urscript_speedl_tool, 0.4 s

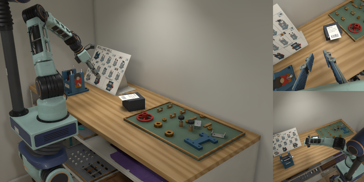R -257 619 1908, 47 85 23, 40 2 -92, 42. Base. Camera 830, 0 36 93, 100 1 0

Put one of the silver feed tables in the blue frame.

speedl(in_tool([0.114, 0.232, 0.107, -0.17, -0.05, 0.24]), a=5)
rq_move(178)
set_base([0.000, 0.000, 0.000])
